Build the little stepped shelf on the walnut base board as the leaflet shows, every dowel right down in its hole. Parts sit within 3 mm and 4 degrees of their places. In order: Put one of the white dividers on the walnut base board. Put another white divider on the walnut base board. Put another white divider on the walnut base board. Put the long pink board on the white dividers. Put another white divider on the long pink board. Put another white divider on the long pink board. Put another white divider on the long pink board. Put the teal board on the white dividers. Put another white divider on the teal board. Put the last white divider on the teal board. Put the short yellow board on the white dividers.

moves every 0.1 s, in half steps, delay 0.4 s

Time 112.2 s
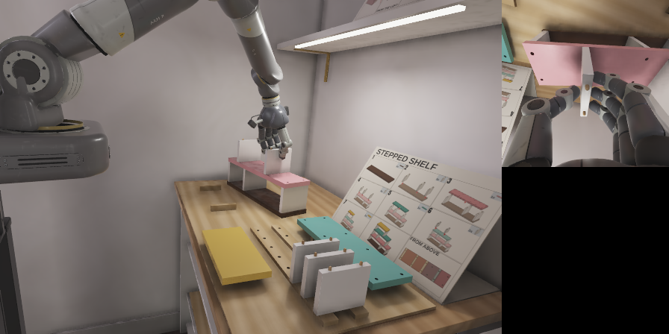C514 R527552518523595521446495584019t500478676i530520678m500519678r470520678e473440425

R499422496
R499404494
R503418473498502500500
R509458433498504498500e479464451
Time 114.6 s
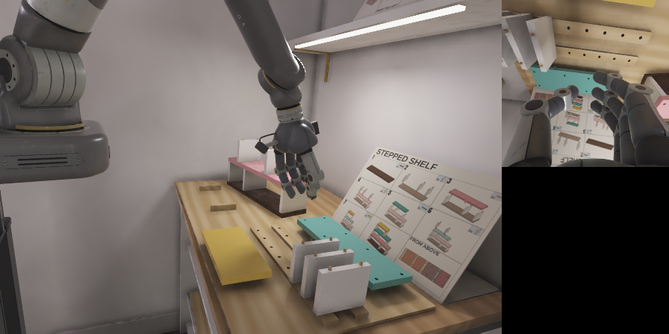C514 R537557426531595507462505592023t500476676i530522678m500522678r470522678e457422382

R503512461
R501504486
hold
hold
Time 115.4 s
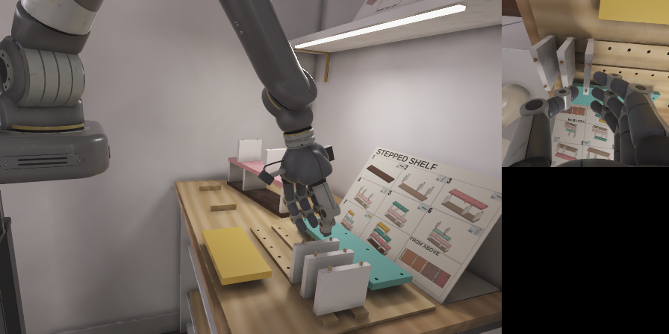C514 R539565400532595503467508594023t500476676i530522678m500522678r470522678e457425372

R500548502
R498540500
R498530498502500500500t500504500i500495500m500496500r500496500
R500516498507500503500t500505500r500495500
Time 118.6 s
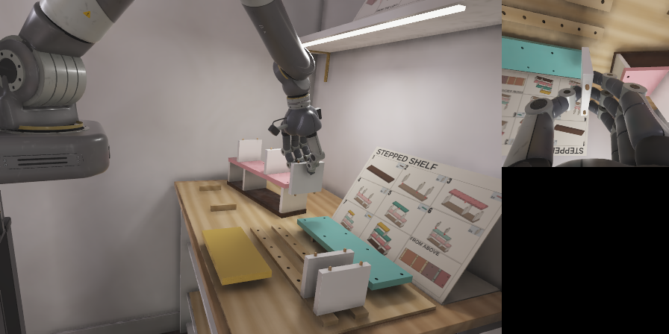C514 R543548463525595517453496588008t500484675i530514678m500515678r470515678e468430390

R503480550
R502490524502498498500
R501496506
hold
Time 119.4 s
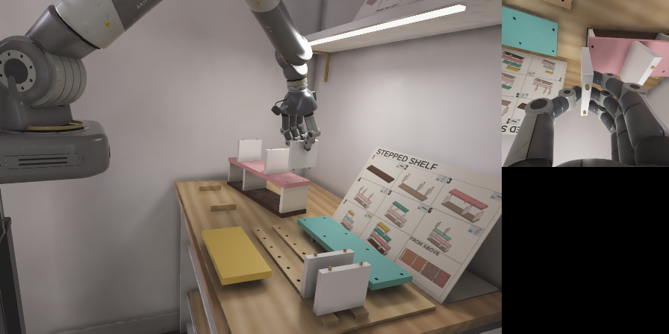C514 R544538491524595520447496585008t500484675i530514678m500515678r470515678e472433405

R488532514
R491530508
R496526503
R500520500
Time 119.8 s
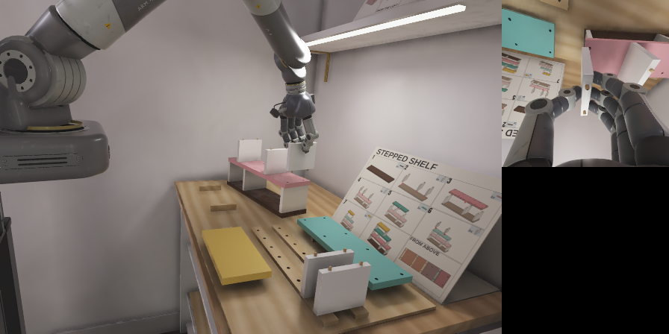C514 R543541493524595521447495585008t500484675i530514678m500515678r470515678e473435406

R500516500
R498516500
R498514500
R500508498
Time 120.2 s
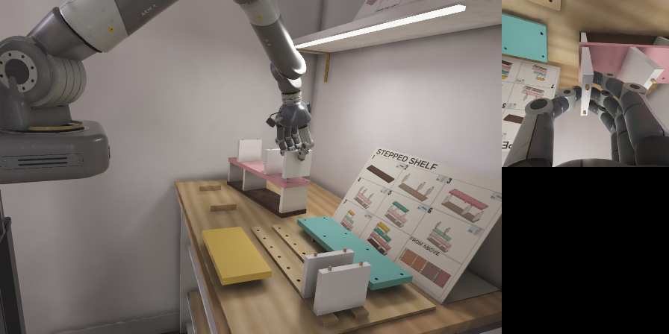C514 R541548495523595521447494585008t500484675i530514678m500515678r470515678e475437408

hold
hold
R500502500t500521490i500487494m500488495r500487495
Rt500507497i500495498m500496498r500496498
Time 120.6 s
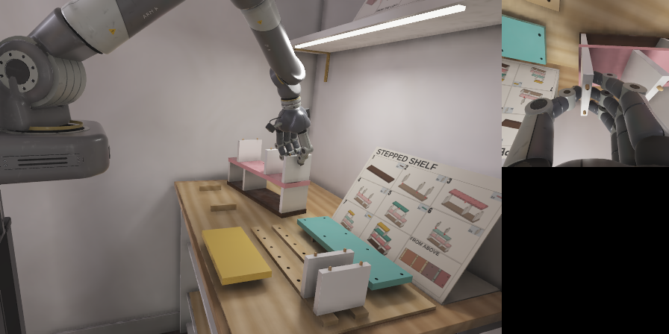C514 R541551495523595521447494584008t500484675i530514678m500515678r470515678e476439408

R500500500t500499500i500501500m500501500r500501500
Rt500498500i500502500m500502500r500502500
Rt500497500i500503500m500503500r500503500
Rt500496500i500504500m500504500r500504500
Rt500494500i500506500m500505500r500505500
Rt500496500
R502494500t500497500i500504500m500504500r500504500
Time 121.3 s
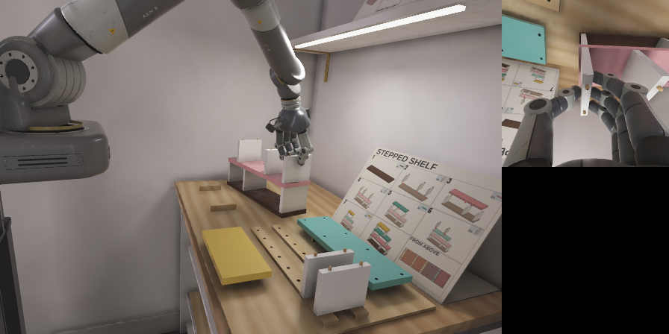C514 R541551495523595521447494584012t500481676i530516679m500516678r470516678e476439408

R502468500t500493500i500507500m500507500r500507500
R500440500t500496500i500504499m500504500r500504499
R498416500t500489500i500511499m500511500r500511499
R500406498t500496500i500503500m500504500r500503500
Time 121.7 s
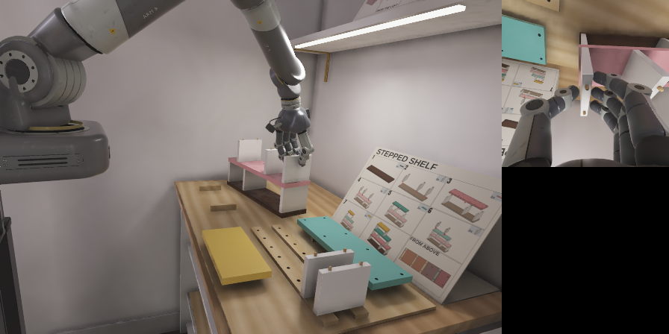C514 R541551495523595521447494584022t500476676i530521679m500521678r470521678e476439408

R507416484503510504500t500489500i500510500m500510500r500510500
R515442469503524506500t500496500i500504500m500504500r500504500e482478481
R522490451503538508500t500489500i500511500m500511500r500511500e493490483
R528532438505548507500t500496500i500503500m500503500r500503500e500498486
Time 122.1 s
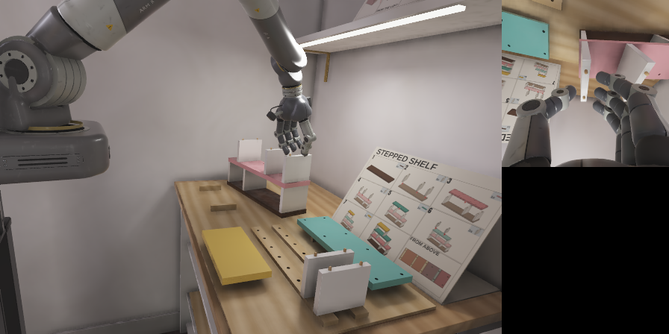C514 R541540495524595521447494585034t500471676i530528678m500528678r470528678e472434407

R529558432505552507500t500489500i500510500m500510500r500510500e504506489
R528564428505554507500t500496500i500503500m500503500r500503500
R528564430506556509500t500489500i500511500m500511500r500511500
R528564430506554509500t500496500i500503500m500503500r500504500
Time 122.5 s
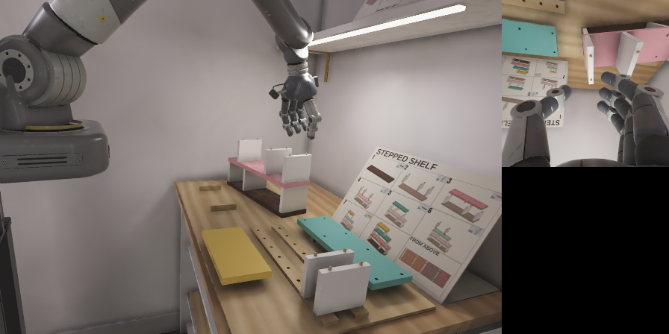C514 R544528489524595519462491592051t500462676i530536678m500537678r470536678e468429403

R529564432504554509500t500489500i500511500m500510500r500511500
R528564430502554512500t500496500i500503500m500503500r500503500
R529562434502552512500t500489500i500511500m500511500r500510500
R529562434502552512500t500484500i500516500m500516500r500516500
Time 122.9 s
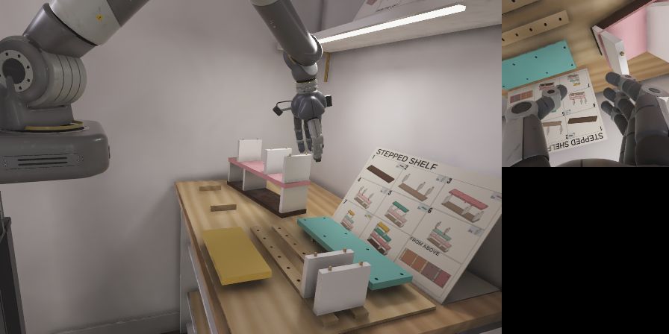C514 R550541473525596514503485599067t500454676i530544678m500544678r470544678e470431401

R527560434502554514500t500479500i500520500m500520500r500520500
R527560434502554514500e535548490
R529560434500552514500
R529558436501550516500
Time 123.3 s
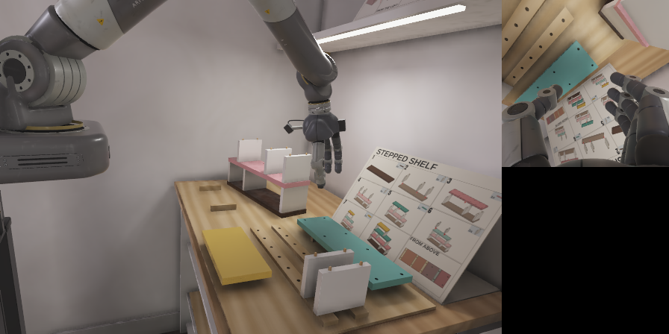C514 R556555458521598507544485589083t500446676i530552678m500552678r470552678e475437401

R526554443500546514500
R522546449500540512500t500499500
R516532463501528508500
R510520476501518504500
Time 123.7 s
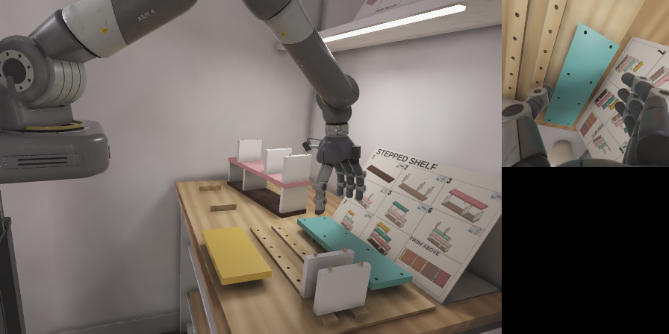C514 R562569443511599502577490563122t500427676i530571678m500571678r470571678e482447400

R502510489
hold
hold
R502498500500500500500
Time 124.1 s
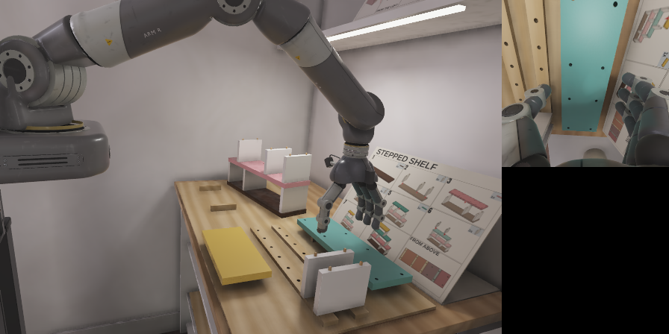C514 R567579432502600500593498537123t500425676i530572678m500572678r470572678e488458398

hold
R500500500
R498502500
R500516500
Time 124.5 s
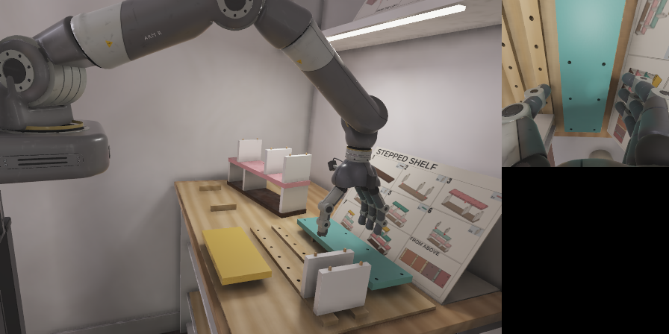C514 R567580431501600500594499534124t500425676i530572678m500572678r470572678e489459398

R502532502500500498500
R502542502
R500542500t500505500i500497500m500497500r500496500
R500534500t500506500i500496500m500496500r500495500
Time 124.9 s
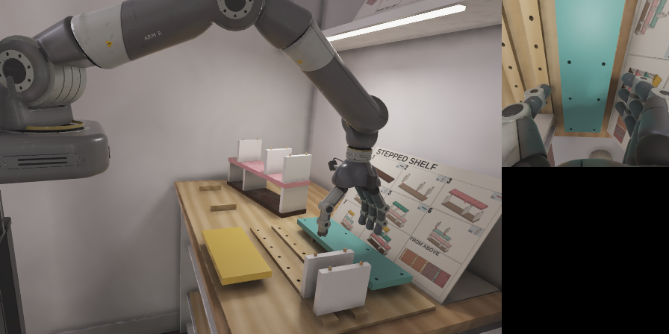C514 R567580431501600500594499534124t500425676i530572678m500572678r470572678e489459398

R500524500i500496500m500496500r500495500
R500512500i500496500m500496500r500495500
R500506500t500502500i500496500m500496500r500495500
Rt500502500i500496500m500496500r500495500
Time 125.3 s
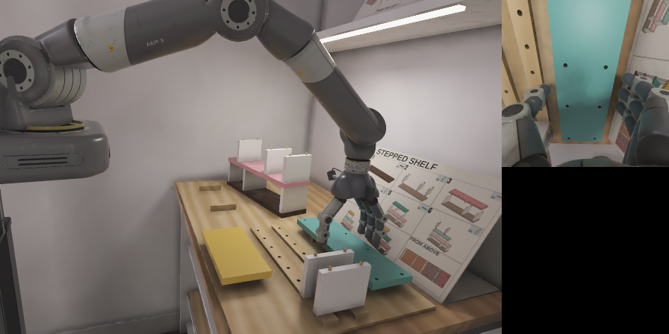C514 R568588431502600500594498534123t500426676i530571678m500571678r470571678e491464399

R500502500t500503500i500495500m500496500r500495500
R500502500t500504500i500495500m500496500r500495500
Rt500499500i500495500m500495500r500499500
R500504500i500501500m500495500
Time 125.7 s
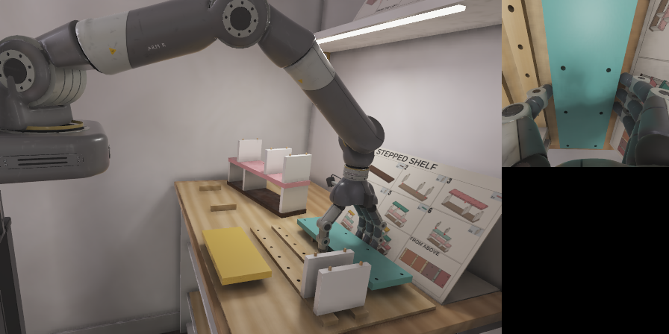C514 R568592431502600500594498534113t500430676i530566678m500566678r470565678e491467399

Rt500507500i500497500m500498500r500496500
Rt500521500i500491500m500493500r500489500
Rt500533498i500484500m500486500r500483500
Rt500535498i500482500m500483500r500481500
R500500500t500536497i500480500m500481500r500479500
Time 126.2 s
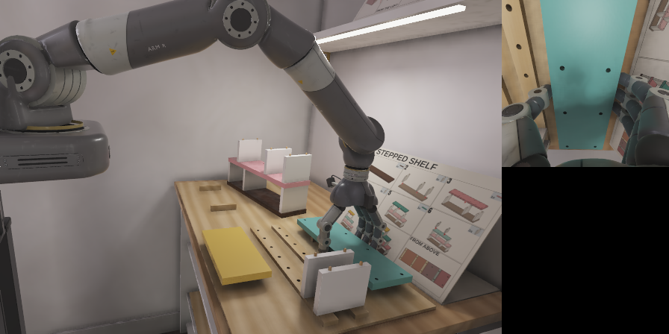C514 R568592431502600500594498534108t500431676i530562678m500562678r470562678e492467399

R500494500
R500470500
R500438500
R498408500500502500500e478446490
R492396503500506500500e474440490
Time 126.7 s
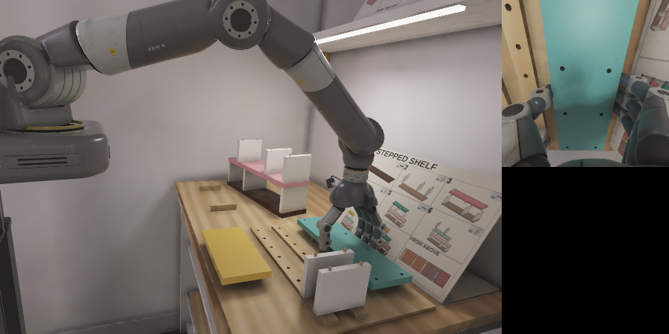C514 R568593431502600500594498534104t500434676i530561678m500561678r470561678e492467399

R482402511500518500500
R465416522500532502500
R453438531500544502500
R445456536500552500500
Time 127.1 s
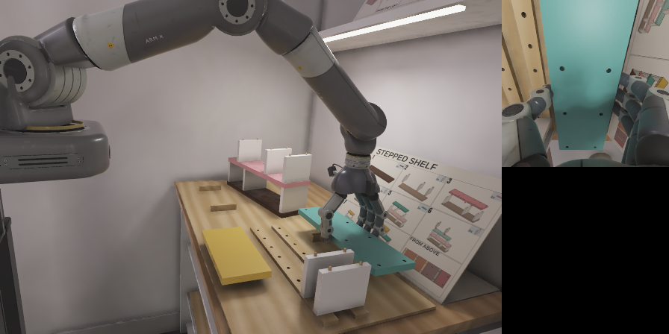C514 R567581431502600500594498533104t500434676i530561678m500561678r470561678e489460398

R442468537498556500500
R442470537498556502500
R442472539500554502500
R444474538500554500500
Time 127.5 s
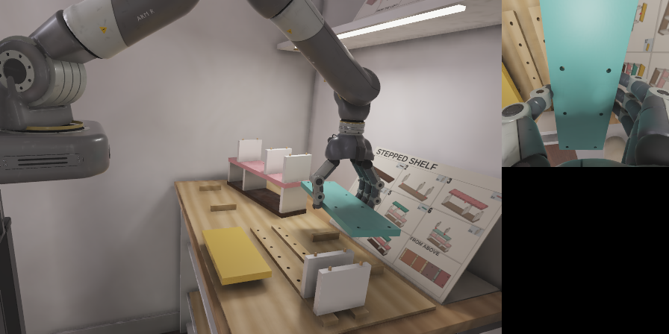C514 R561563435503600500599497511104t500434676i530561678m500561678r470561678e481445400

R443474536500556502500
R444472538500556502500e465468522
R448472540500554500500
R450474539500554500500
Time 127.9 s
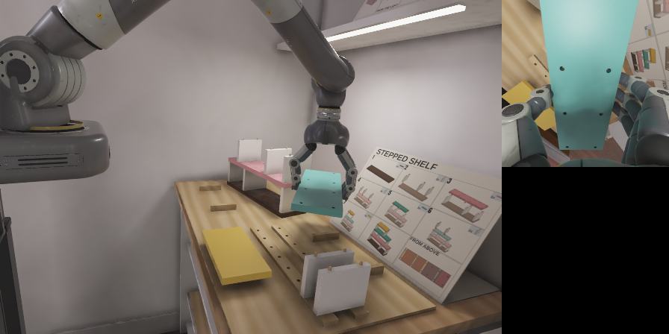C514 R548557444502600499595497468104t500434676i530561678m500561678r470561678e472434407

R452474541500554502500
R454474541500554502500
R458472540500556500500
R459472542500556500500
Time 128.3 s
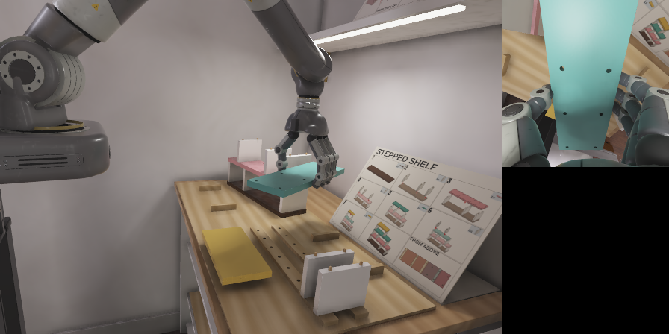C514 R536552452502600498573497431104t500434676i530561678m500561678r470561678e464427413

R461474543500554500500
R463474543500554502500
R467472544500554502500
R470472546500554500500
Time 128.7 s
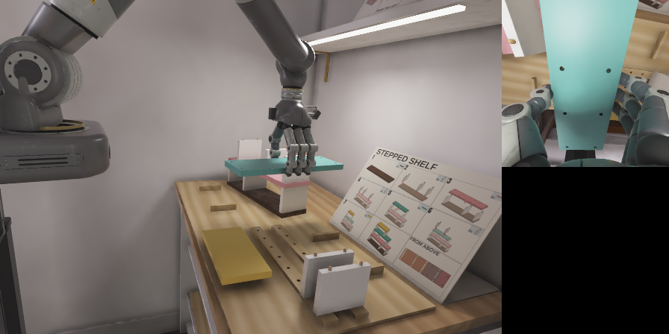C514 R526547461501600498537498407104t500434676i530561678m500561678r470561678e456421420

R470474548498556500500e481494522
R472474548500556500500
R474474547500554500500
R474472547500554500500
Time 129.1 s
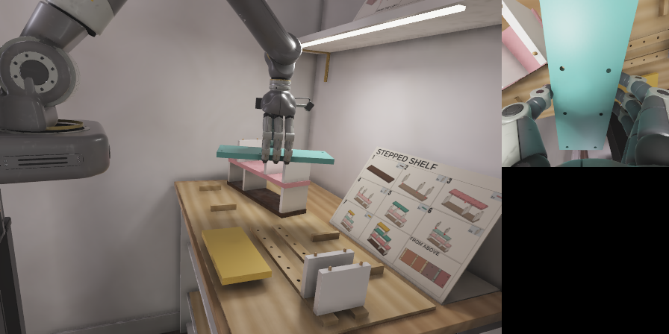C514 R518541471500600498495498400104t500434676i530561678m500561678r470561678e450419425

R472472548500554500500
R473476545500552500500
R477482541500548500500
R480492536500542500500
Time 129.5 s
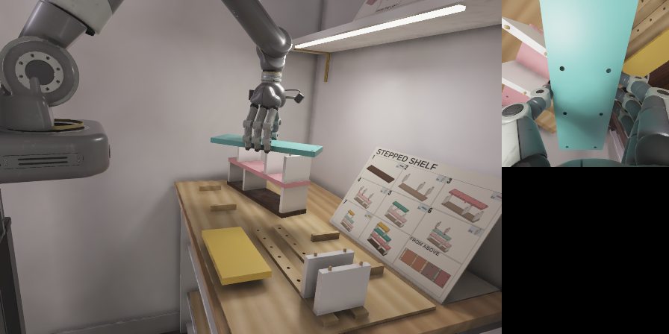C514 R512536481499600498454498411104t500434676i530561678m500561678r470561678e445417430

R488512522500526500500
R495528509500510500500
R500520500
R500504500
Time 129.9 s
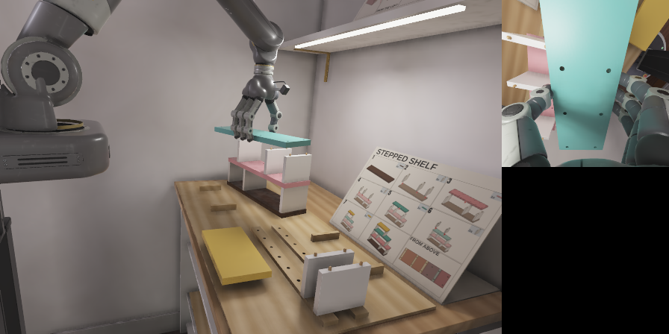C514 R507531491499600499423498437104t500434676i530561678m500561678r470561678e441417435

hold
hold
R512498522e499514527
R524498546502502500500e506528546
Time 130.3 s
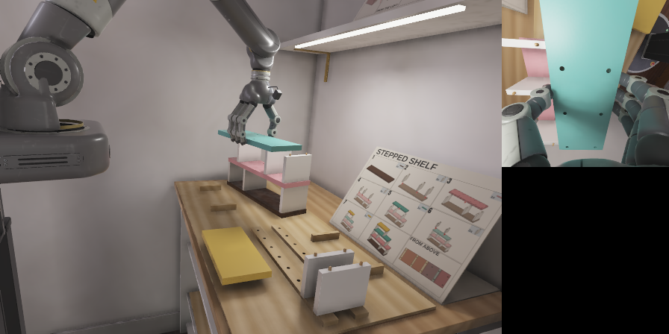C514 R505536495498600498415498447104t500434676i530561678m500561678r470561678e441419438

R530500568e512538557
R535500571500500500500e518546558
R535500573
R535500573
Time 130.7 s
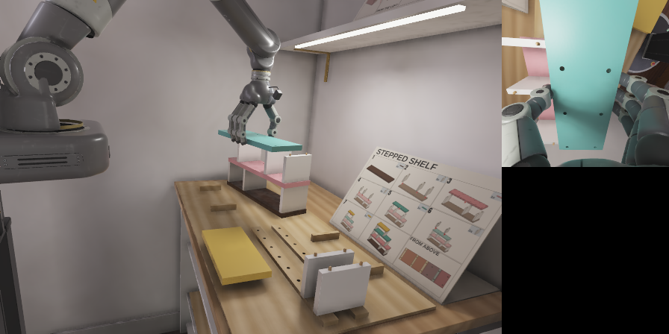C514 R506535496498600499415498447104t500434676i530561678m500561678r470561678e441420441

R535500573
R532500567
R525508550
R518516533504500499500
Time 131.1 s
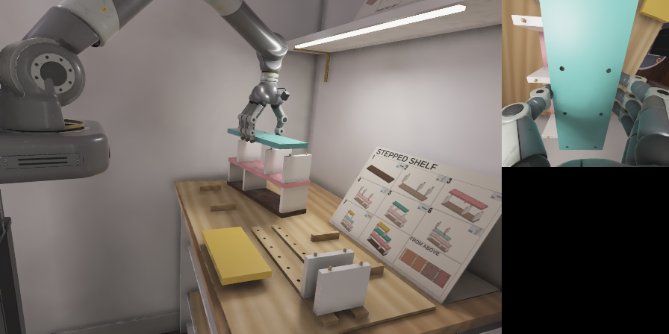C514 R513536512498600499415497447104t500434676i530561678m500561678r470561678e445430453

R509520515
R503522504
R500520500
R500514500
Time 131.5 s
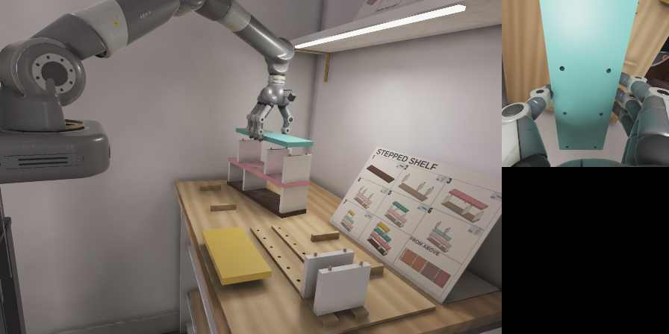C514 R520537526498600498415497447104t500434676i530561678m500561678r470561678e452443462

R500512498
R498512498
R500508500
hold
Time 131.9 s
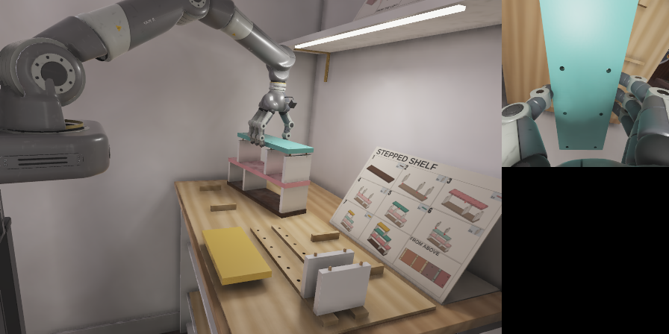C514 R521542528498600500415498447104t500434676i530561678m500561678r470561678e453447463

hold
R500502500t500519500i500490500m500491500r500490500
Rt500499500i500500501m500500501r500499500
R500500500500502500500t500499500i500501500m500501500r500501500
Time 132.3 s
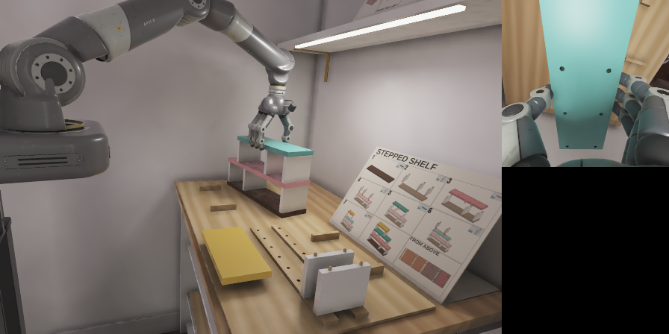C514 R521545528498600500415498447104t500434676i530561678m500561678r470561678e453447464

Rt500498500i500503500m500503500r500503500
Rt500497500i500503500m500503500r500503500
Rt500493500i500508500m500508500r500507500
Rt500493500i500508500m500508500r500508500
Rt500496500r500506500
Rt500499500
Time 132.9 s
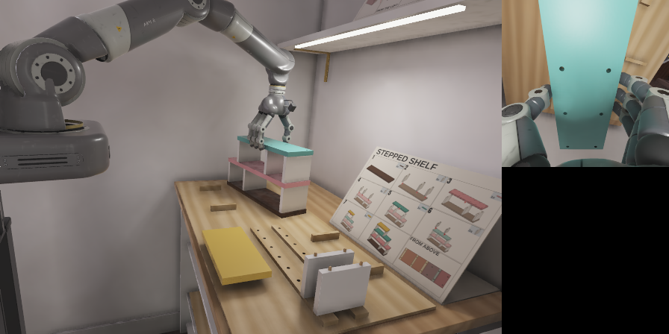C514 R521545528498600500415498448109t500431675i530563678m500563678r470563678e453448464

hold
R500494500t500507500i500497500m500496500r500496500
R500468500i500496500r500495500
R500440498500498500500t500510500i500492500m500492500r500491500
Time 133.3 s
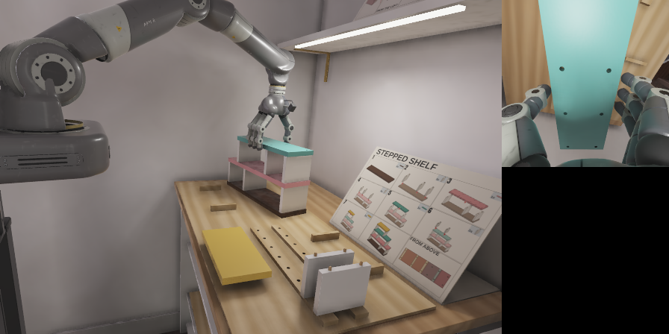C514 R521545528498600500415498448123t500426676i530571678m500571678r470571678e453447464

R501422492500494500500t500502501i500501500m500501500r500499500
R503422483500486500500t500504501i500498500m500497500r500497500
R507448468500470502500t500498500i500497500m500497500r500496500
R507482450501456504500t500507500i500489500m500489500r500488500
R513506435503440506500t500510500i500489500m500488500r500488500
